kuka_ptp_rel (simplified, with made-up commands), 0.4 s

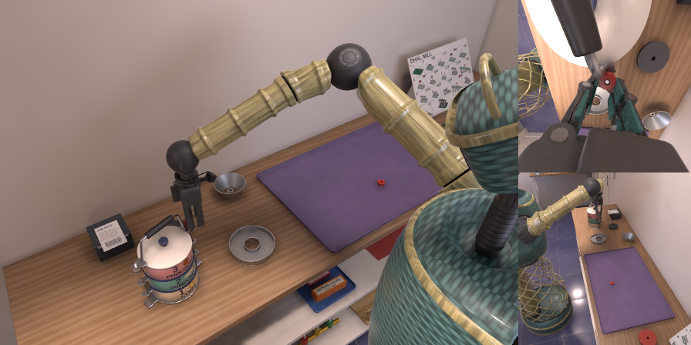R joints 117 2 59 86 -58 -66 2, 729 197 207, 0 0 -100, 92 -39 0, 26. Torso joints 729. Base. Camera -46 583 1087, 59 -49 -65, -65 -76 -3

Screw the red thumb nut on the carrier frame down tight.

PTP_REL {A1 1.72, A2 -1.08, A3 -2.06, A4 0.56, A5 2.29, A6 2.02, A7 15.07}
GRIP(37.3)
